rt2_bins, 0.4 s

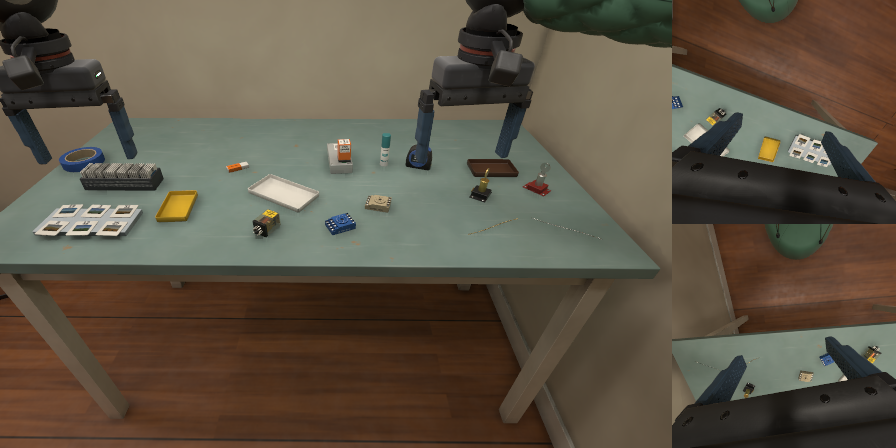R 590 -253 298, 0 0 -100, 0 100 0, 110. L 677 284 288, 0 0 -100, 0 100 0, 110. Camera 147 -12 535, 78 -11 -62, -13 -99 0

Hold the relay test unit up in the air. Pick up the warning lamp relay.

0 141 131 123 132 131 105 32 132 122 123 128 128 123 88
